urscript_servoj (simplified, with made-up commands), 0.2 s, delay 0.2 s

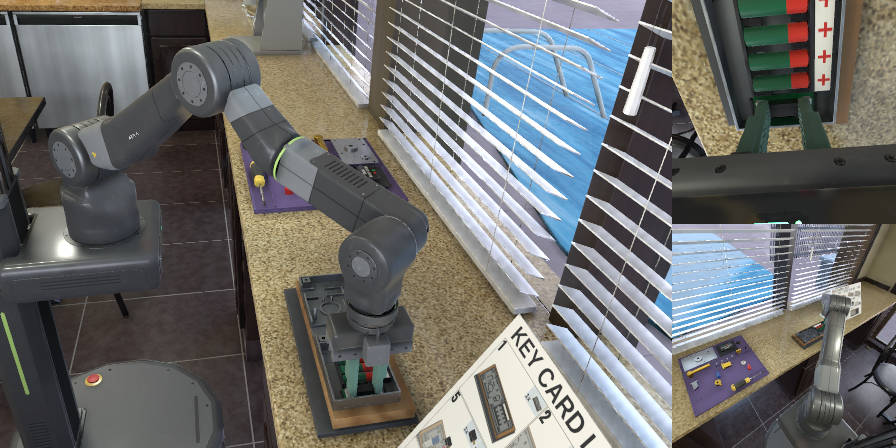R joints 49 65 40 0 75 42, 472 -579 925, 1 -1 -100, 100 -2 1, 27. Torso joints 482. Base. Camera 261 -1140 1544, 23 83 -51, 97 -24 5
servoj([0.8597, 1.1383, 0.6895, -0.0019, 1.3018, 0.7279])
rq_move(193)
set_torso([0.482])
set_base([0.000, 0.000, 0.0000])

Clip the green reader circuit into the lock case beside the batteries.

servoj([0.8617, 1.1503, 0.6966, 0.0015, 1.2916, 0.7270])
rq_move(254)
set_torso([0.480])
set_base([0.000, 0.000, -0.0002])
